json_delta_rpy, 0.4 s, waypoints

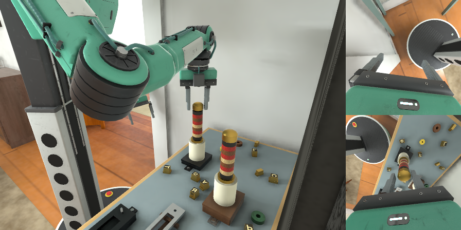R 458 -106 1003, 0 -1 -100, 100 9 0, 45. L 166 264 777, 29 -28 -92, -88 -46 -14, 110. Base. Camera 451 -747 1254, -11 91 -40, 99 10 -3

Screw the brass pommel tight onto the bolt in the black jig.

{"right": {"position": {"x": -0.6, "y": 0.3, "z": -0.7}, "rotation": {"roll": 0.2, "pitch": 0.4, "yaw": 51.9}}, "left": {"position": {"x": -0.2, "y": -0.2, "z": 0.5}}}
